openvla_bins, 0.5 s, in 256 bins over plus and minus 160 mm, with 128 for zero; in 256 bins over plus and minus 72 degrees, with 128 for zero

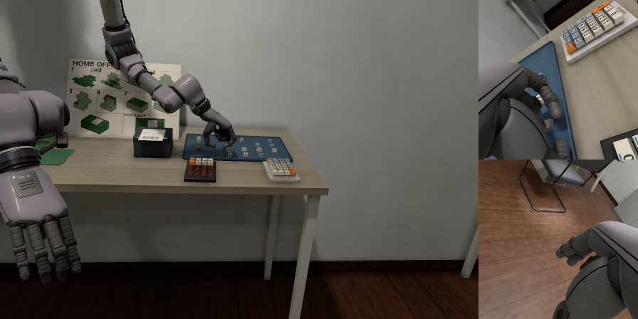R -297 145 568, -6 92 38, 70 31 -64, 96, tips 15 -12 123, 26 105 124, 5 106 125, -16 106 122, -40 102 103. L -67 -38 1178, -6 93 37, -96 5 -28, 11, tips 16 -28 108, 23 -65 110, 5 -43 75, -11 -40 66, -27 -37 59. Base. Camera 460, 6 -92 -38

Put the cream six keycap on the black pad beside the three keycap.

128 128 128 128 128 128 255 128 128 128 128 128 128 128 128 128 128 128 128 128 128 128 150 112 204 129 125 127 31 128 128 128 128 128 128 128 128 128 128 128 128 128 128 128 128 128 128
